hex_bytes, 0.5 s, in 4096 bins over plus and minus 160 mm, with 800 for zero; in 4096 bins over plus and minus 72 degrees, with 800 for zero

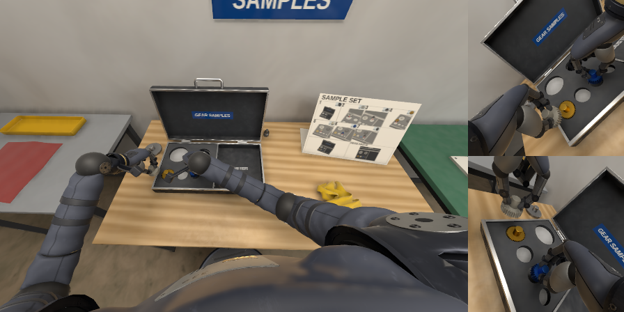R -179 597 350, -2 100 3, -55 -4 84, 10, tips 14 33 124, 24 59 126, 6 58 124, -10 43 56, -22 42 51. L -338 549 330, 1 100 4, -22 4 -97, 12, tips 15 -33 124, 23 -59 125, 6 -61 125, -10 -43 56, -22 -42 51. Base. Head -13 54. Camera 682, 0 81 58, 100 0 0

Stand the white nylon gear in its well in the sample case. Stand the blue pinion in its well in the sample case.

804806808800800800FFF8017ED803800800800800800800800800800800800800800800800800800800FFF7F47F3800800800800800800800800800800800800800800800800800800
